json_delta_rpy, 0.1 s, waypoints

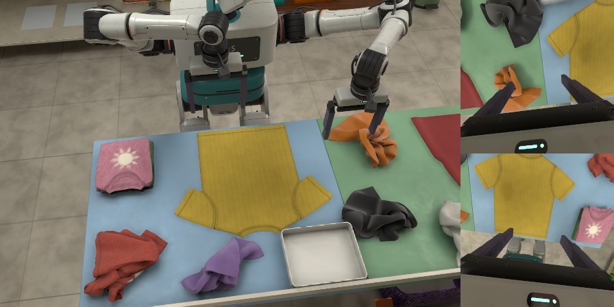R 369 -55 238, 0 0 -100, 0 -100 0, 128. L 444 319 151, 0 0 -100, 0 -100 0, 128. Base. Camera 1194 -113 1115, -60 7 -80, 12 99 -1

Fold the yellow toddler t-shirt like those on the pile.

{"right": {"position": {"x": -7.5, "y": 21.3, "z": 0.0}, "grip": 0.88}, "left": {"position": {"x": 9.3, "y": -5.9, "z": -0.1}, "grip": 0.89}}
